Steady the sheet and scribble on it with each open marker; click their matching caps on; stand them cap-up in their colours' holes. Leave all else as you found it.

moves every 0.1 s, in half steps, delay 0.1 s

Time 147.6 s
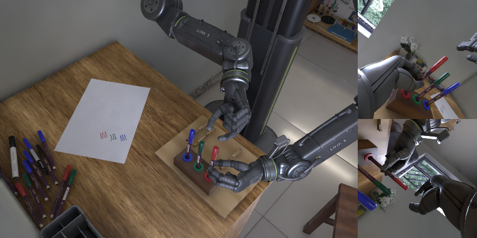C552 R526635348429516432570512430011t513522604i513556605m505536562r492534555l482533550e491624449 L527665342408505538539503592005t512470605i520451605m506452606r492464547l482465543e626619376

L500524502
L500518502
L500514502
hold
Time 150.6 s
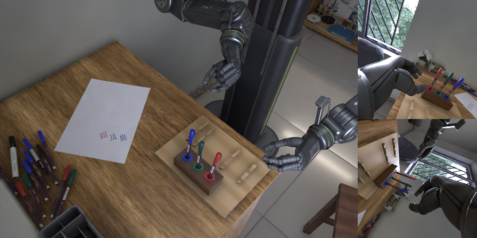C552 R525640387424540449556499417011t513522604i513556605m505536562r492534555l482533550e497638483 L559655347408537511518514597022t512478604i520443605m505444605r492466556l482468550e655605400

hold
hold
hold
hold
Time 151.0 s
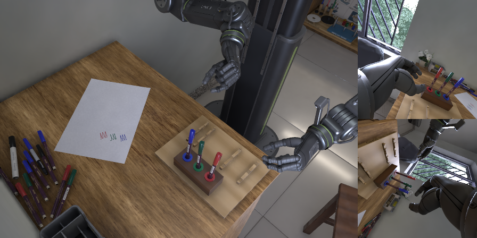C552 R525640387424540449556499417011t513522604i513556605m505536562r492534555l482533550e497638483 L558655347408537511518514597022t512478604i520443605m505444605r492466556l482468550e654605400

hold
hold
hold
hold
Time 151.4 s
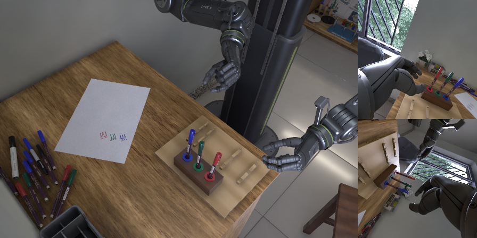C552 R525640387424540449556499417011t513522604i513556605m505536562r492534555l482533550e497638483 L558655347408537511518514597022t512478604i520443605m505444605r492466556l482468550e654605400

done
